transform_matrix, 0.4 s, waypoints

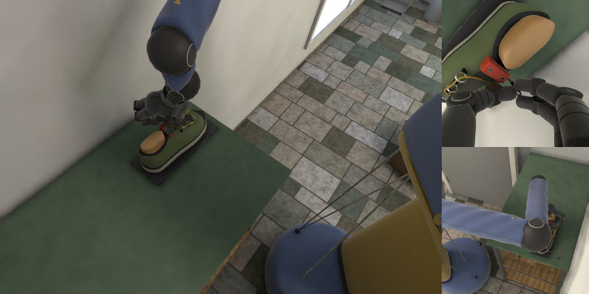R 766 -294 133, 40 -28 -87, 91 19 36, 0, tips 0 -9 158, 15 7 160, -15 12 159. Base. Camera 585 218 792, -2 -54 -84, -100 -4 5
matrix: -0.067 0.914 0.400 0.766 0.939 0.193 -0.284 -0.294 -0.336 0.356 -0.872 0.133; gripper: 0.000; thumb: 0.000 -0.009 0.158; index: 0.015 0.007 0.160; middle: -0.015 0.012 0.159
base: 0.000 0.000 0.000

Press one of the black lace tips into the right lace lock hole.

matrix: -0.088 0.935 0.344 0.760 0.953 0.179 -0.243 -0.289 -0.289 0.307 -0.907 0.138; thumb: 0.000 -0.008 0.158; index: 0.015 0.005 0.159; middle: -0.015 0.012 0.160
